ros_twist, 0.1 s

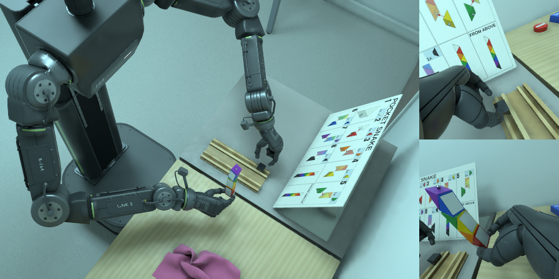R 551 -47 93, 28 80 -52, 95 -19 23, 10, tips 13 23 104, 13 54 106, 5 38 53, -9 36 47, -18 35 43. L 578 130 61, 0 -39 -92, -100 -1 1, 20, tips 13 -17 104, 13 -62 105, 5 -37 63, -8 -34 55, -18 -33 50. Base. Camera 700 -488 1292, -22 41 -88, 83 55 5

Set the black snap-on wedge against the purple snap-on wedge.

right_twist: {linear: {x: 0.000, y: 0.000, z: 0.000}, angular: {x: 0.00, y: 0.00, z: 0.00}}
right_gripper: {position: 0.000}
right_thumb: {thumb_x: 0.000, thumb_y: 0.000, thumb_z: 0.000}
right_index: {index_x: 0.000, index_y: 0.000, index_z: 0.000}
right_middle: {middle_x: 0.000, middle_y: 0.000, middle_z: 0.000}
right_ring: {ring_x: 0.000, ring_y: 0.000, ring_z: 0.000}
right_little: {little_x: 0.000, little_y: 0.000, little_z: 0.000}
left_twist: {linear: {x: 0.001, y: -0.039, z: -0.055}, angular: {x: 0.00, y: 0.00, z: 0.00}}
left_gripper: {position: 0.020}
left_thumb: {thumb_x: 0.000, thumb_y: 0.000, thumb_z: 0.000}
left_index: {index_x: 0.000, index_y: 0.000, index_z: 0.000}
left_middle: {middle_x: 0.000, middle_y: 0.000, middle_z: 0.000}
left_ring: {ring_x: 0.000, ring_y: 0.000, ring_z: 0.000}
left_little: {little_x: 0.000, little_y: 0.000, little_z: 0.000}
cmd_vel: {linear: {x: 0.000, y: 0.000}, angular: {z: 0.00}}
